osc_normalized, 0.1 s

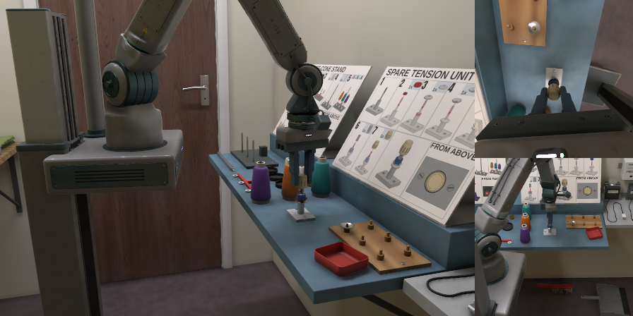R 462 -181 92, 0 0 -100, -94 -33 0, 25. Base. Camera 255 -1034 365, 7 97 -25, 100 -7 -1

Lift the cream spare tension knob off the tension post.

[-0.001, 0.004, 0.003, -0.001, -0.001, 0.326, 1.00, 0.000, 0.000, 0.000]
